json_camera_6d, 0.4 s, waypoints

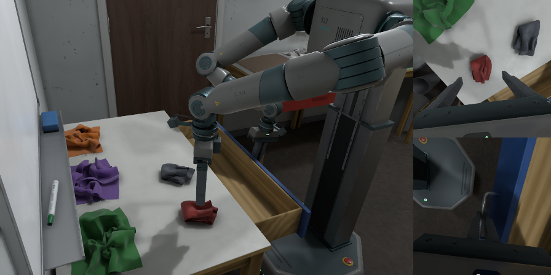R 209 112 1392, -21 89 41, -88 1 -48, 12. L -14 140 921, -5 87 49, 4 -49 87, 118. Base. Camera 1469, 5 -87 -49
{"right": {"position": [0.209, 0.112, 1.392], "rotation": [0.429, 0.460, -0.777, -0.878, 0.009, -0.479], "gripper": 0.012}, "left": {"position": [-0.014, 0.140, 0.921], "rotation": [-0.998, -0.062, 0.008, 0.037, -0.488, 0.872], "gripper": 0.118}, "base": [0.000, 0.000, 0.000]}

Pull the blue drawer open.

{"right": {"position": [0.224, 0.109, 1.400], "rotation": [0.425, 0.467, -0.775, -0.882, 0.021, -0.471], "gripper": 0.006}, "left": {"position": [-0.014, 0.140, 0.921], "rotation": [-0.998, -0.067, 0.005, 0.038, -0.490, 0.871], "gripper": 0.118}, "base": [0.000, 0.000, 0.000]}
